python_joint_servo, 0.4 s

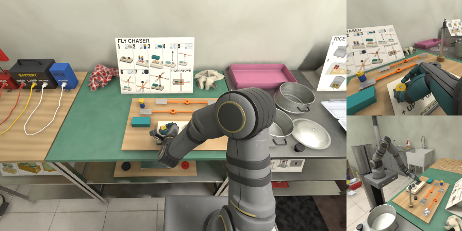R joints -2 34 37 136 45 -62 37, 459 205 76, 58 55 -60, 68 -73 0, 15, tips 12 21 104, 12 58 105, 5 38 53. Torso joints 550. Base. Head 1 50. Camera 16 160 697, 64 1 -77, 1 -100 0
arm.servo_j([-0.042, 0.595, 0.639, 2.366, 0.791, -1.074, 0.650])
arm.gripper.move(0.015)
arm.move_thumb(0.012, 0.021, 0.104)
arm.move_index(0.012, 0.058, 0.105)
arm.move_middle(0.005, 0.038, 0.053)
torso.move(0.550)
base.move(0.000, 0.000, 0.000)
head.move(0.010, 0.880)

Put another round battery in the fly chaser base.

arm.servo_j([-0.050, 0.579, 0.644, 2.288, 0.857, -1.008, 0.562])
arm.gripper.move(0.028)
arm.move_thumb(0.012, 0.011, 0.104)
arm.move_index(0.012, 0.067, 0.105)
arm.move_middle(0.005, 0.037, 0.060)
head.move(0.009, 0.880)
